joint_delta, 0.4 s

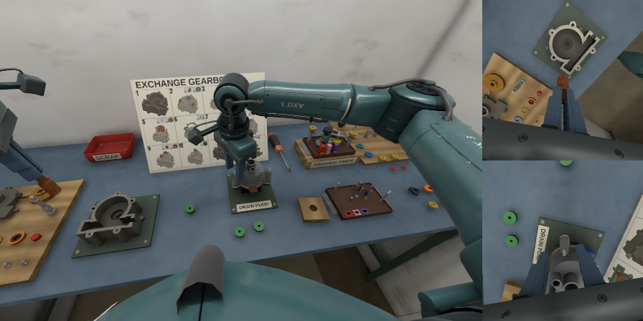R joints 88 22 -88 96 -91 91 -43, 447 -45 985, -1 1 -100, 89 45 -1, 38. L joints 107 71 -88 113 -78 103 -22, 391 328 1101, 1 0 -100, -91 -42 -1, 5. Torso joints 423. Base. Head -9 45. Camera 110 -12 1353, 70 -11 -70, -15 -99 0

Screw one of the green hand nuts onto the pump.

R483525479648478482409500 L495502497504496494500495 T505 B500500500
